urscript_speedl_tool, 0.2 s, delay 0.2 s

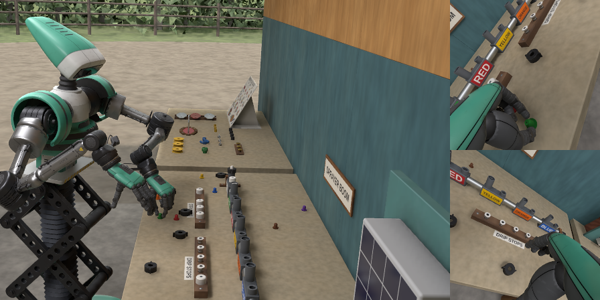R -242 603 1439, 0 100 0, 98 0 -18, 96, tips 15 -12 123, 21 106 124, 4 106 125, -13 107 122, -28 104 102. L -199 763 1770, 1 100 0, -83 1 56, 6, tips 15 -32 124, 16 -62 125, 6 -44 75, -10 -40 66, -21 -39 60. Base. Camera 1632, 1 28 96, 100 -4 0

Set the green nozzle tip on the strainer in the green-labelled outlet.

speedl(in_tool([0.000, 0.000, 0.000, 0.00, 0.00, 0.00]), a=5) # right
rq_move(0) # right
set_thumb([0.000, 0.000, 0.000]) # right
set_index([0.000, 0.000, 0.000]) # right
set_middle([0.000, 0.000, 0.000]) # right
set_ring([0.000, 0.000, 0.000]) # right
set_little([0.000, 0.000, 0.000]) # right
speedl(in_tool([0.000, 0.002, 0.001, 0.00, 0.00, 0.00]), a=5) # left
rq_move(255) # left
set_thumb([0.000, -0.007, 0.000]) # left
set_index([0.003, 0.008, 0.000]) # left
set_middle([0.000, 0.000, 0.000]) # left
set_ring([0.000, 0.000, 0.000]) # left
set_little([0.000, 0.000, 0.000]) # left
set_base([0.000, 0.000, 0.00])
